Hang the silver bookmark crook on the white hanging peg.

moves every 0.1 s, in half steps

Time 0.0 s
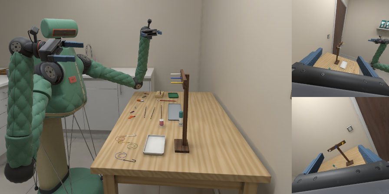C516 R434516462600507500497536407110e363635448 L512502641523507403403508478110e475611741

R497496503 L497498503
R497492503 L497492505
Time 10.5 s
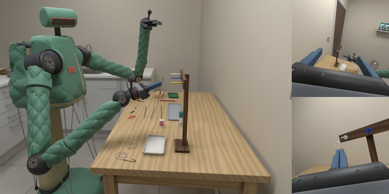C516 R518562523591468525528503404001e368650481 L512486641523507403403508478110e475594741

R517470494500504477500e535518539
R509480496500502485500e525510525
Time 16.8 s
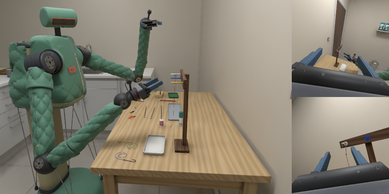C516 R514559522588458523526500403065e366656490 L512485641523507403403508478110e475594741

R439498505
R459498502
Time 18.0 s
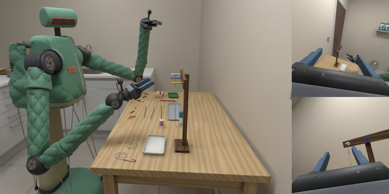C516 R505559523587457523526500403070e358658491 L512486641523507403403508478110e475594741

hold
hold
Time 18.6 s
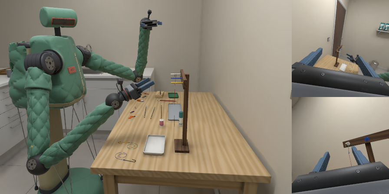C516 R505559523587457523526500403070e358658491 L512486641523507403403508478110e475594741

hold
hold
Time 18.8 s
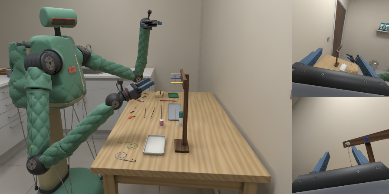C516 R505559523587457523526500403070e358658491 L512486641523507403403508478110e475594741

hold
hold
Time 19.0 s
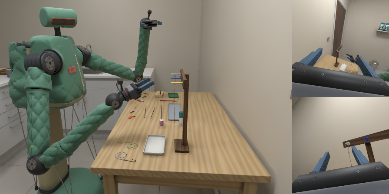C516 R505559523587457523526500403070e358658491 L512486641523507403403508478110e475594741

hold
hold
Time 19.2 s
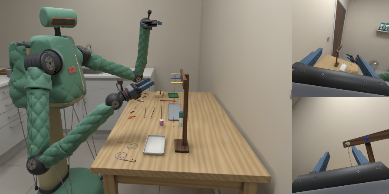C516 R505559523587457523526500403070e358658491 L512486641523507403403508478110e475594741

hold
hold
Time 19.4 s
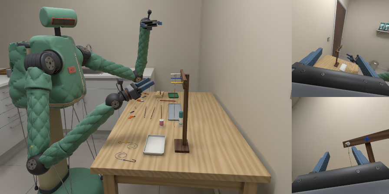C516 R505559523587457523526500403070e358658491 L512486641523507403403508478110e475594741

hold
hold
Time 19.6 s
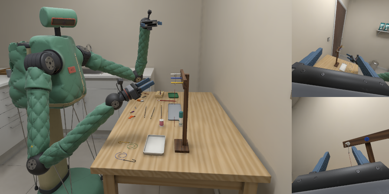C516 R505559523587457523526500403070e358658491 L512486641523507403403508478110e475594741

done
